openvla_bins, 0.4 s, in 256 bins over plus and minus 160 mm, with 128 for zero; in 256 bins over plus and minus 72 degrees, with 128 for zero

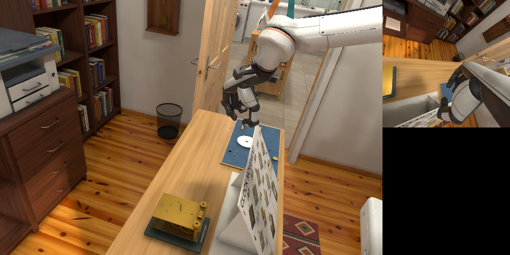R 154 -14 814, 14 88 45, -49 -34 80, 18, tips 24 39 155, 24 95 157, 9 62 105, -14 57 94, -30 55 85. Base. Camera 1537, 10 -84 -54

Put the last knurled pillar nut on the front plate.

177 104 182 127 114 124 35 128 128 128 128 128 128 128 128 128 128 128 128 128 128 128 128 128 128
